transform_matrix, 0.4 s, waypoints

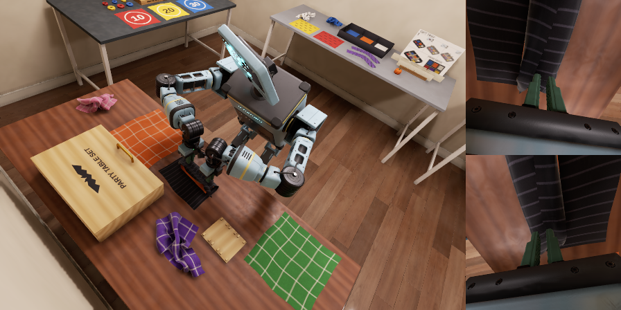R 510 -71 54, -1 -1 -100, 100 -6 -1, 12. L 517 65 55, 0 -1 -100, -100 5 0, 12. Base. Camera 1048 412 1005, -58 -29 -76, -63 75 19
right matrix: 0.058 0.998 -0.009 0.510 0.998 -0.058 -0.007 -0.071 -0.007 -0.008 -1.000 0.054; gripper: 0.012
left matrix: -0.055 -0.998 0.002 0.517 -0.998 0.055 -0.007 0.065 0.007 -0.002 -1.000 0.055; gripper: 0.012
base: 0.000 0.000 0.000

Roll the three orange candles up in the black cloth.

right matrix: 0.063 0.998 0.000 0.518 0.998 -0.063 -0.002 -0.072 -0.002 0.000 -1.000 0.061; gripper: 0.057
left matrix: -0.054 -0.999 0.001 0.528 -0.999 0.054 -0.007 0.066 0.007 -0.001 -1.000 0.062; gripper: 0.057
